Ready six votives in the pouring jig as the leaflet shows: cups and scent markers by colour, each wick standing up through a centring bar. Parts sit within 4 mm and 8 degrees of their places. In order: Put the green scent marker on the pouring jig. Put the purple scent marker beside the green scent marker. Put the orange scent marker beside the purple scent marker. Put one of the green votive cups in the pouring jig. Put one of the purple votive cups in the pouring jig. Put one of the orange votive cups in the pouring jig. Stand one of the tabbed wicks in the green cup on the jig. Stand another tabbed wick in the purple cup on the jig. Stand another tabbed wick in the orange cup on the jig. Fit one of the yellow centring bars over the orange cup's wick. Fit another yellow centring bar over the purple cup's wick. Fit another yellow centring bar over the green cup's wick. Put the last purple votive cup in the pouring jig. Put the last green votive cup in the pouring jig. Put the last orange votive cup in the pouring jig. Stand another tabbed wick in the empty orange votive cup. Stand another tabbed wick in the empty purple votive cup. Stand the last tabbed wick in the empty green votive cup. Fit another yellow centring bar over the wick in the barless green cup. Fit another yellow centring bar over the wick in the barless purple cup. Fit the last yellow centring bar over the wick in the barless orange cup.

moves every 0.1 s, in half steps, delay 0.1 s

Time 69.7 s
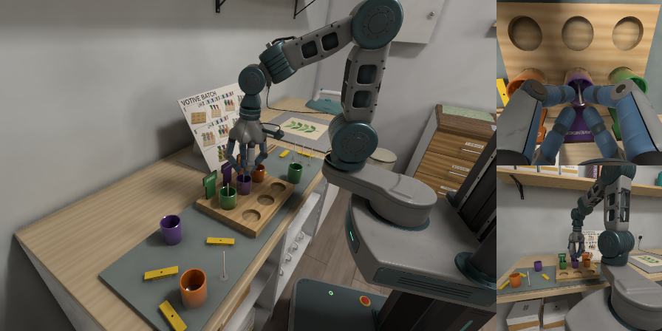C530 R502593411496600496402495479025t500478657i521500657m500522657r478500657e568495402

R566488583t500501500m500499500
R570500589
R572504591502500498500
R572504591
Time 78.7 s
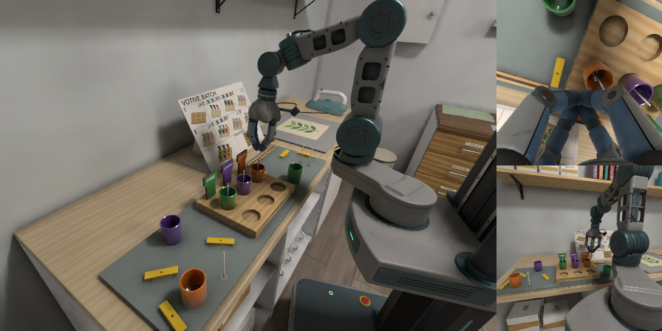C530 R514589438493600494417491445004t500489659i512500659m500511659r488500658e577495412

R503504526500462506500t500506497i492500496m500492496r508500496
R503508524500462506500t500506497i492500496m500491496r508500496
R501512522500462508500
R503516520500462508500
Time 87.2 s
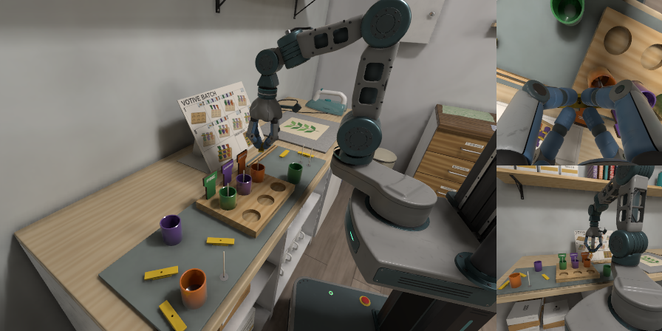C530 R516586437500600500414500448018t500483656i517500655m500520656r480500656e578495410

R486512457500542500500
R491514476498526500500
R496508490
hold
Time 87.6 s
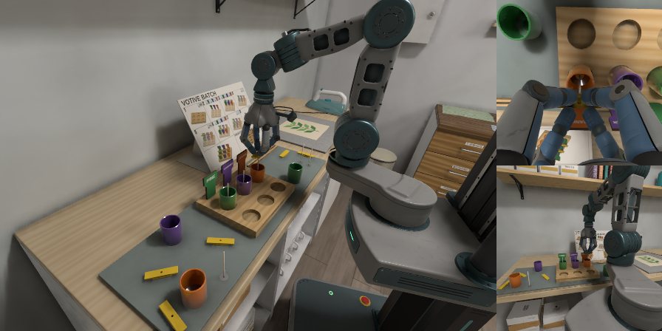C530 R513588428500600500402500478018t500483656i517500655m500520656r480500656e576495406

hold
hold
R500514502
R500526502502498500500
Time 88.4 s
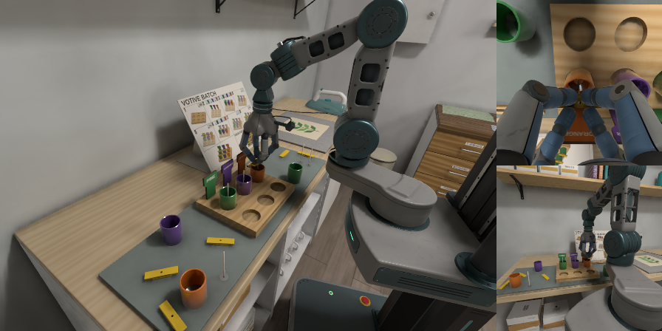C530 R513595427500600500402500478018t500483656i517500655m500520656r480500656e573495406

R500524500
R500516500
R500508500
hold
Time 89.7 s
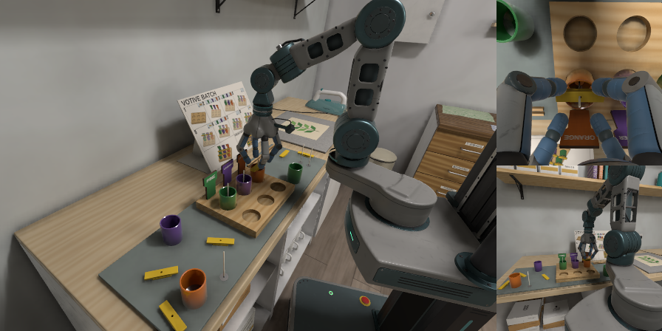C530 R513595428500600501402500478052t500464657i536500657m500536657r465500657e572495407

R537464566
R548492582
R552512590
R552520592
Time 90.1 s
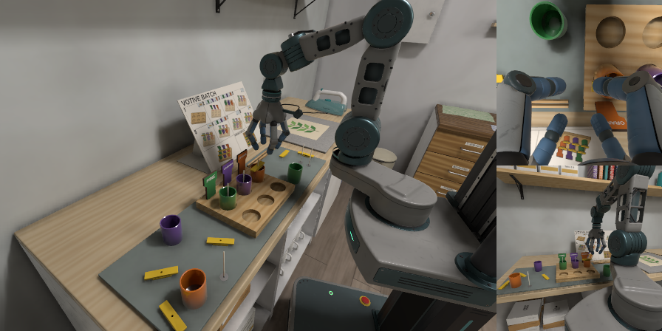C530 R522590442500600500402500478054t500464657i537500658m500536657r463500657e579495409

R550526590
R550530588
R550530588500500500500
R550530588
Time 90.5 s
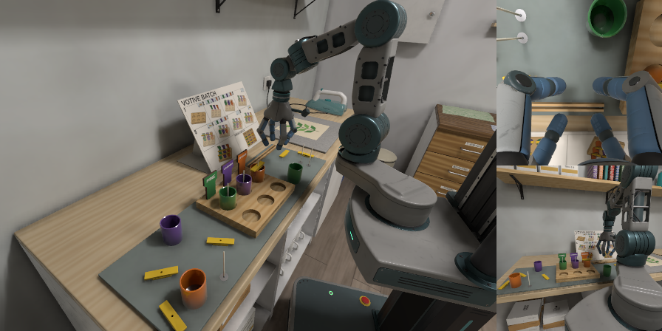C530 R532595461500600500402500478054t500464657i537500658m500536657r463500657e579495418

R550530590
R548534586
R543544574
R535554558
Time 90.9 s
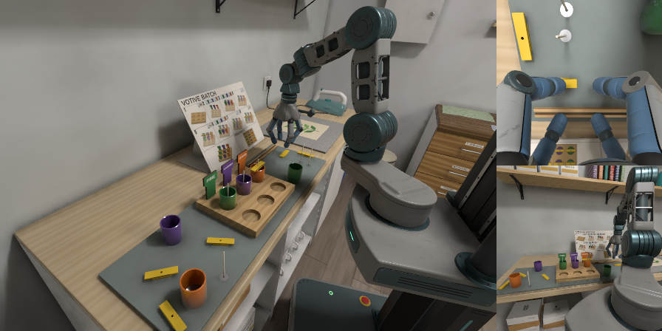C530 R543602480500600499403500478054t500464657i537500658m500536657r463500657e579498430

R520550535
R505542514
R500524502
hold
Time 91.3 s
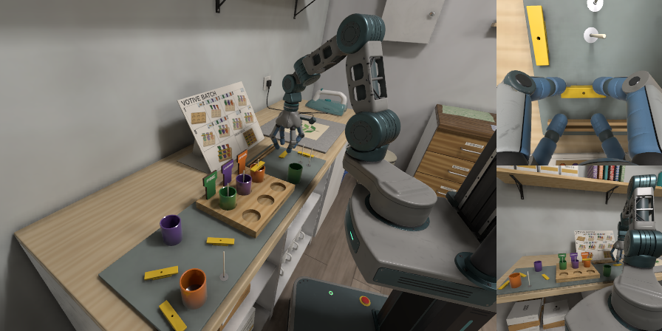C530 R546611486500600499403500478054t500464657i537500658m500536657r463500657e577502439

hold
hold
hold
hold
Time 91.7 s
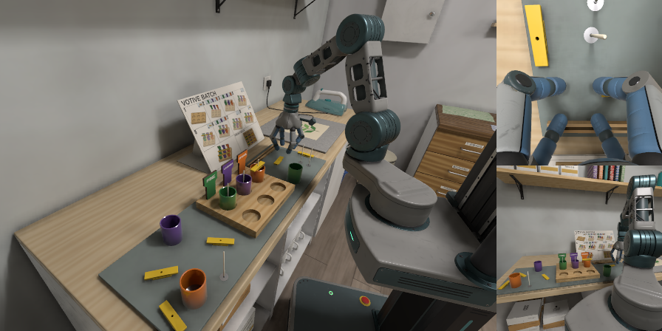C530 R546612486500600500402500478054t500464657i537500658m500536658r463500657e577502439

hold
R500480500
R500458500500504500500
R500438500500526500500
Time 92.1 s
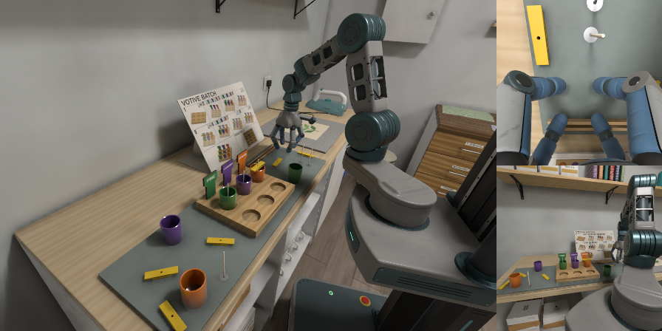C530 R546610486500600500402500478054t500464657i537500658m500536658r463500657e578501438

R502432500500550500500
R512440501500562500500e519486473
R524454499498566498500e521490479
R538472500498568498500
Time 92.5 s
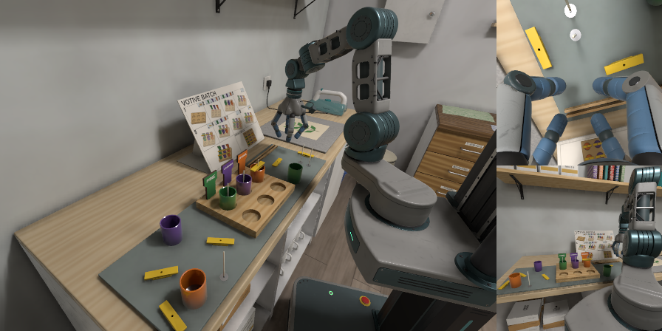C530 R548597486500600500401500513054t500464657i537500658m500536658r463500657e581498432

R542486500500566500500
R546494500500566500500
R548498500500566500500
R548500500498566500500
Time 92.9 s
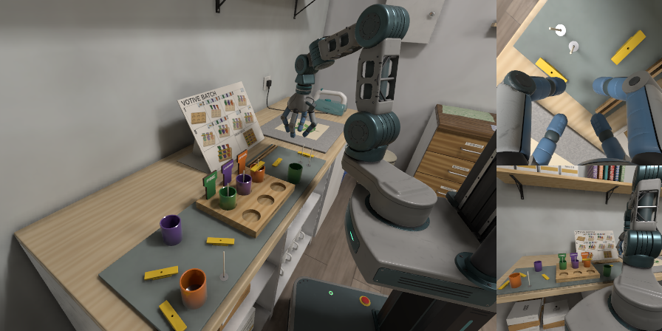C530 R557594486500600500419500559054t500464657i537500658m500536658r463500657e585497428

R548504500500566500500
R550516500500566500500
R546532500500562500500
R530558501500550498500
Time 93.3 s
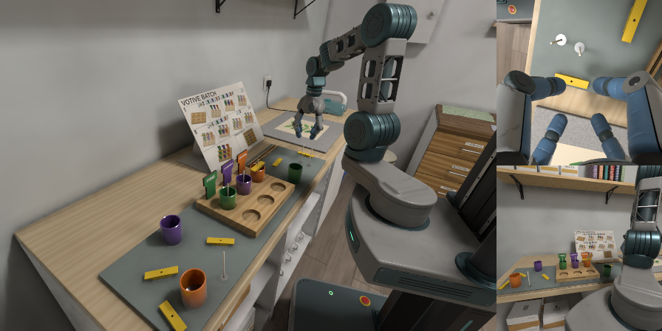C530 R567596486499600500455500589054t500464657i537500658m500536658r463500657e588496426

R514576501500534498500
R504572500500516500500
R502552500
R500526498500500500500
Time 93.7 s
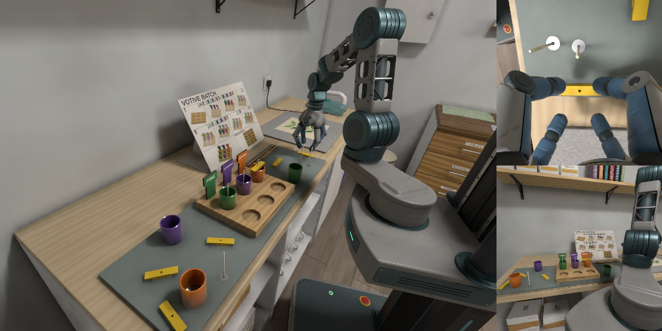C530 R570609486500600500475500597054t500464657i537500658m500536658r463500657e586498433

hold
hold
R500500500
hold
R500506500t500505500i494500500m500495500r504500500
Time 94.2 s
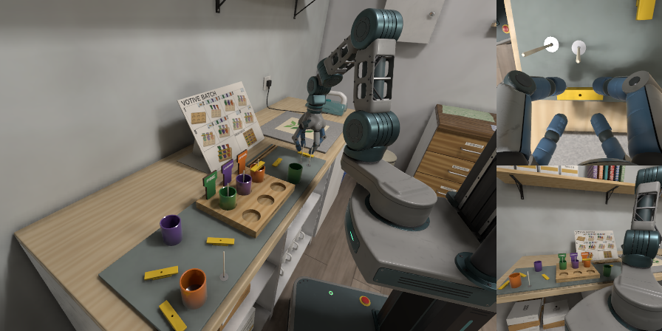C530 R570612486500600500475500597054t500464657i537500658m500536658r463500657e585499435

R500516500
R500524502t500505500i494500500m500495500r504500500
R500526502t500505500i494500500m500495500r504500500
R500520500t500505500i494500500m500495500r504500500
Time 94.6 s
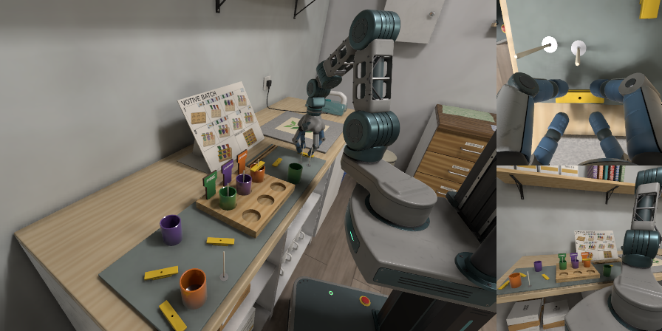C530 R570615486500600500475500597045t500468657i531500658m500532658r467500657e585499437

R500514500t500505500i494500500m500495500r504500500
Rt500505500i494500499m500495500r504500500
R500502500t500505500i494500499m500495500r504500500
Rt500505500i494500500m500495500r504500500
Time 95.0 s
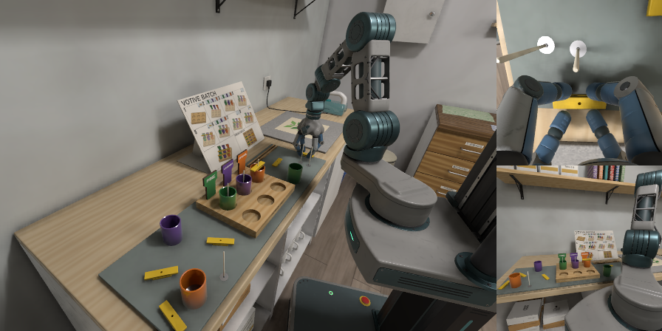C530 R570619486500600500475500597033t500474657i525500658m500526658r471500657e584500439

Rt500505500i499500500m500499500r504500500
Rt500505500i501500500r504500500
Rt500501499i496500498m500496498r502500499
Rt500504498i489500496m500489496r507500497
Rt500508496i483500493m500483493r513500494
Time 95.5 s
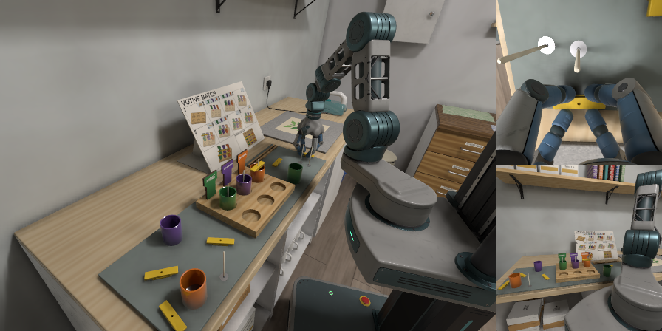C530 R570618486500600500475500597027t500480658i523500658m500525658r475500658e584500439

Rt500508496i485500494
Rt500503498i493500497m500492497r504500498
Rr502500499
Rt500502499i494500497m500494497r503500499
Ri492500496m500492496r505500498
Rt500503499i491500496m500491496r506500498
Rt500504498i490500495m500490495r507500497
Rt500505498i489500495m500489495r508500497
Ri488500494m500488494r509500496
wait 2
R500484500
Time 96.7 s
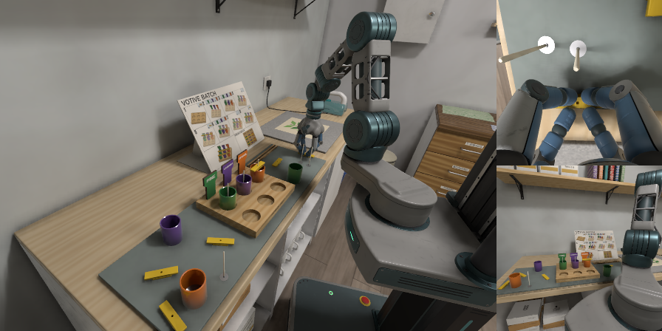C530 R570618486500600500475500597017t500483655i517500656m500519656r480500655e584500439

R500458500
R500426500502496500500
R498406498500490500500
R489400487500480500500
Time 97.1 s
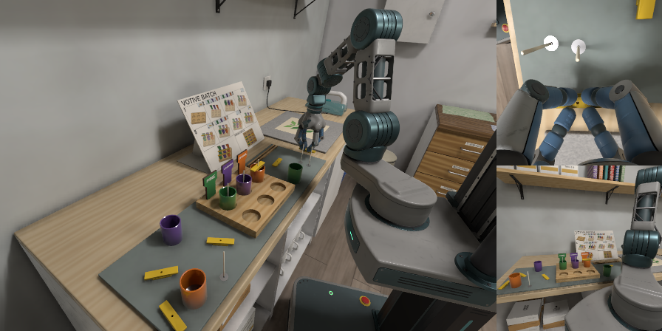C530 R570610486500600500474500597017t500483655i517500656m500519656r480500655e586498433

R475408471498472500500
R450438446498464500500e509490440
R433470427498460500500
R424488416500456500500
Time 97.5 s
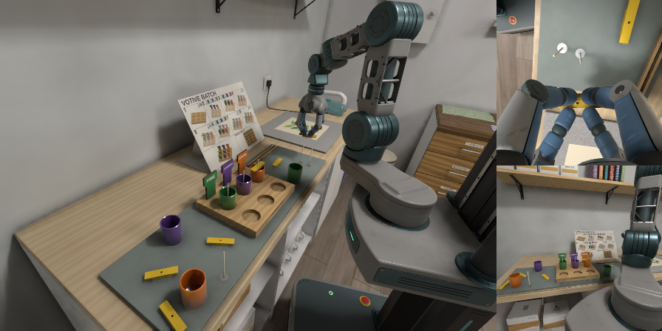C530 R565592480500600500457499590017t500483655i517500656m500519656r480500655e589495419

R422492412500452500500
R424492412498450500500
R426492415498448500500
R424492414498446500500
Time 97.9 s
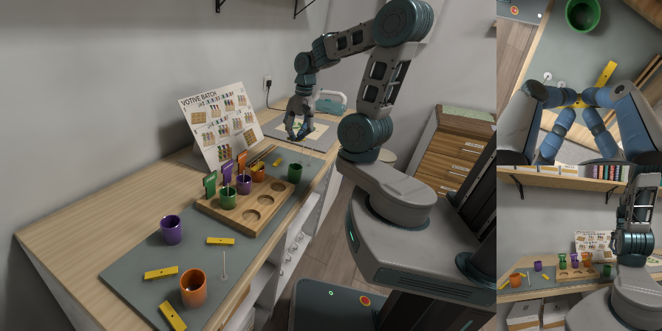C530 R549590462500600501429499571017t500483655i517500656m500519656r480500655e588495409

R424492414500446500500
R424492414498446500500
R424492414498448500500
R424492414498450500500
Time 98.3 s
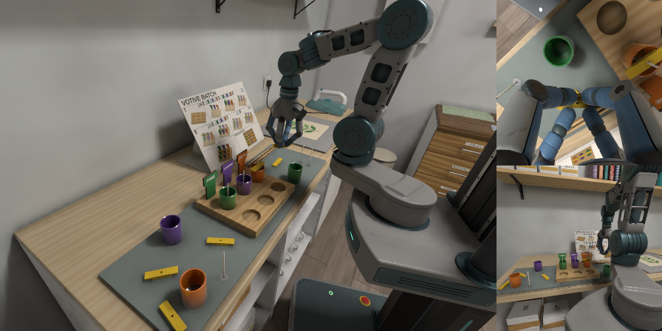C530 R535588447500600501410500543017t500483655i517500656m500519656r480500655e586495404

R424494414500452500500
R424494414500454502500
R424494414498458502500
R428494419498464500500
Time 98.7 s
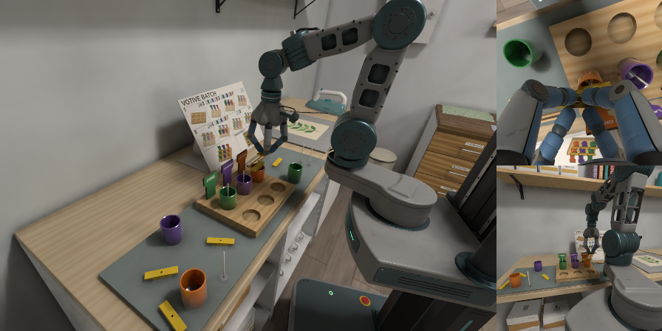C530 R517587427500600501400500504017t500483655i517500656m500519656r480500655e579495402

R433498425500470500500
R448508444500478502500
R468516464500486502500
R487514485
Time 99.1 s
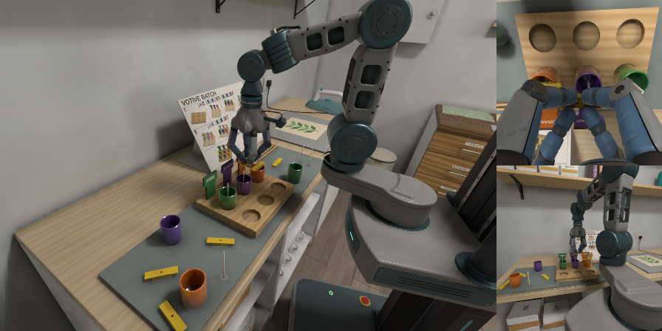C530 R503586411500600500402501481017t500483655i517500656m500519656r480500655e569495399

R496506496
hold
hold
R500514500
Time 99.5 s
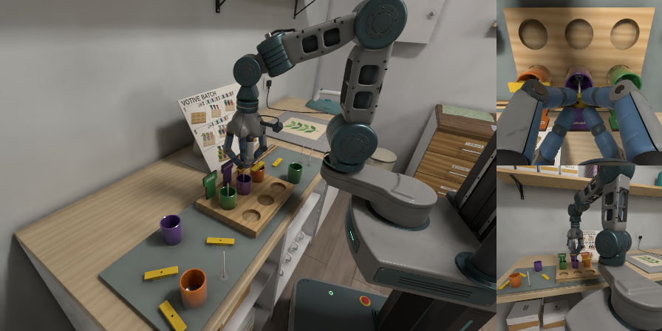C530 R501588409500600500402500479017t500483655i517500656m500519656r480500655e567495399

R498526498498502500500
R498532498
R498532500
R500532500
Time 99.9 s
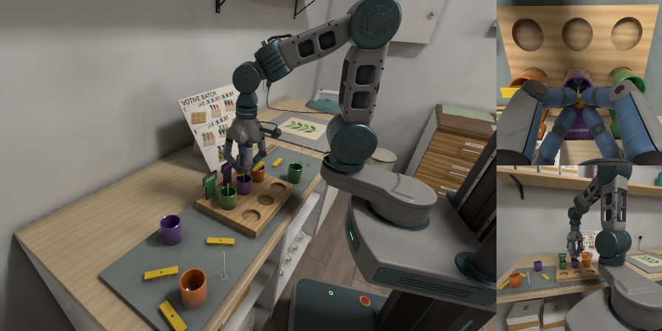C530 R501594409500600499402500480017t500483655i517500656m500519656r480500655e565495399

R502530500
R502524500
R500516500
R500508500
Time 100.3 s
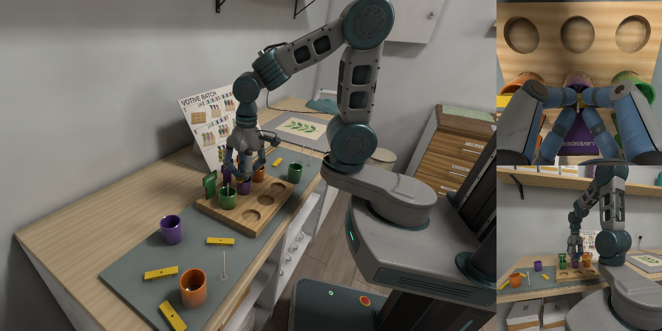C530 R501599409500600499402500480017t500483655i517500656m500519656r480500655e562495400

hold
R500500500
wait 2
Rt500503498i491500495m500490495r507500496
R500500500t500494500i502500498m500501498r498500499
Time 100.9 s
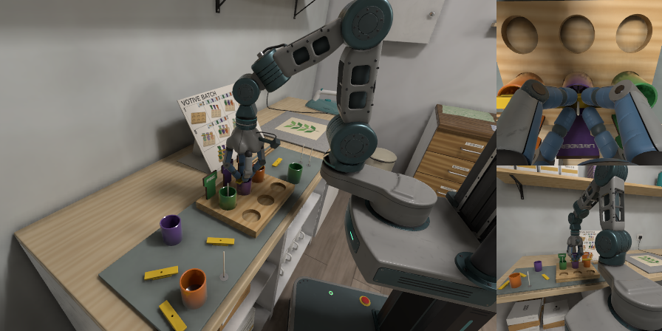C530 R501600409500600499402500480017t500483655i517500656m500519656r480500655e561495400

Rt500484502i515500501m500513501r487500502
R500498500t500482503i519500502m500517502r483500503
R500482500t500486502m500516503
R498462496500502500500m500509501
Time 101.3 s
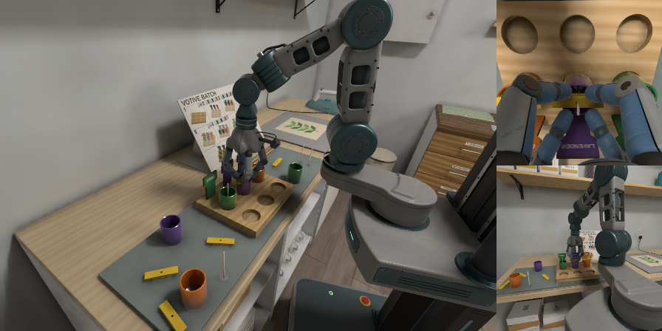C530 R501600409500600499402500480039t500470657i527500656m500528656r471500656e561495400

R493446478500506500500
R486444453500514500500m500501500r499500500
R477464425500526500500
R472488405500538498500
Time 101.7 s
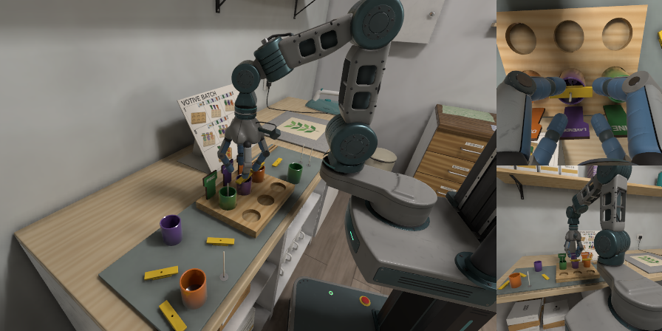C530 R500590404499600500401499485054t500464658i536500658m500537657r464500658e565495397

R471502395500548498500
R471504393500554500500e468502459
R471510397500558500500
R470518401500558500500
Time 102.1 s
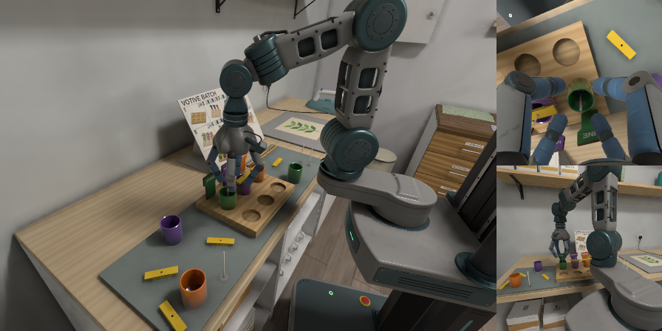C530 R494589386500600500401500512054t500464658i536500658m500537658r464500658e560495388

R472538407500558500500
R478558417500554502500
R486576445498548502500
R493586474498540502500
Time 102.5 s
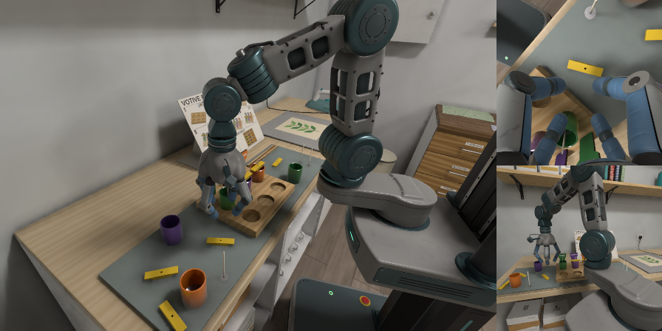C530 R488596364501600501417500556054t500463658i536500658m500537658r464500658e549496377

R498572494498528502500
R500552500500516502500
R500526502
hold
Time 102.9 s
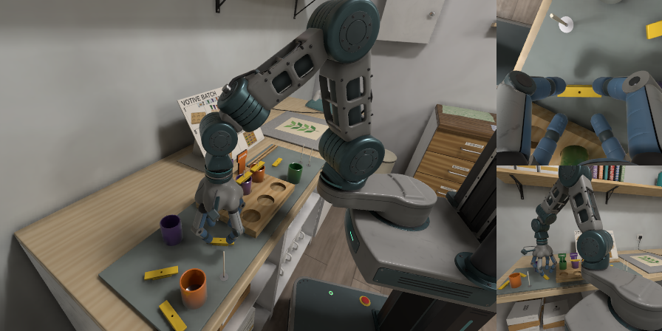C530 R487611360500600500431500572054t500463658i536500658m500537658r464500658e540499373

hold
hold
hold
R502512500t500506500i495500500m500495500r505500500
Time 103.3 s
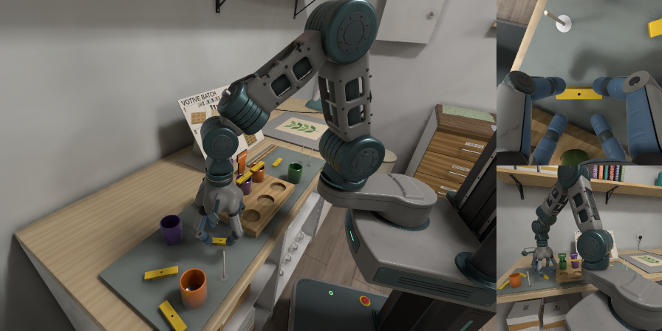C530 R487612360500600500431500573054t500463658i536500658m500537658r464500658e540499372

R502522500
R500526500t500506500i495500500m500495500r505500500
R500524500t500506500i495500500m500495500r505500500
R500518500t500506500i495500500m500495500r505500500
